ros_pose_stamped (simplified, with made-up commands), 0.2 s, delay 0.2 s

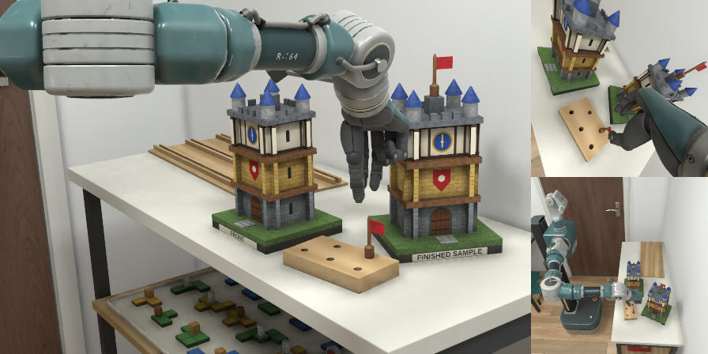R 551 -393 123, -1 0 -100, 82 58 0, 37, tips 15 20 124, 24 73 125, 7 73 125, -10 40 66, -21 39 59. Base. Camera -111 -1160 438, 53 80 -28, 83 -56 -4
pose: {position: {x: 0.5510, y: -0.3926, z: 0.1227}, orientation: {x: -0.460, y: -0.888, z: 0.001, w: 0.003}}
gripper: {position: 0.0373}
thumb: {thumb_x: 0.0149, thumb_y: 0.0204, thumb_z: 0.1243}
index: {index_x: 0.0238, index_y: 0.0726, index_z: 0.1250}
middle: {middle_x: 0.0067, middle_y: 0.0729, middle_z: 0.1248}
ring: {ring_x: -0.0096, ring_y: 0.0402, ring_z: 0.0661}
little: {little_x: -0.0212, little_y: 0.0391, little_z: 0.0594}
base: {forward: 0.0000, left: 0.0000, turn_left: 0.000}

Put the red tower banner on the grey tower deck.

pose: {position: {x: 0.5519, y: -0.4000, z: 0.0763}, orientation: {x: -0.407, y: -0.913, z: 0.000, w: 0.004}}
thumb: {thumb_x: 0.0151, thumb_y: 0.0199, thumb_z: 0.1243}
index: {index_x: 0.0237, index_y: 0.0727, index_z: 0.1250}
middle: {middle_x: 0.0067, middle_y: 0.0728, middle_z: 0.1248}
ring: {ring_x: -0.0096, ring_y: 0.0402, ring_z: 0.0662}
little: {little_x: -0.0207, little_y: 0.0390, little_z: 0.0588}
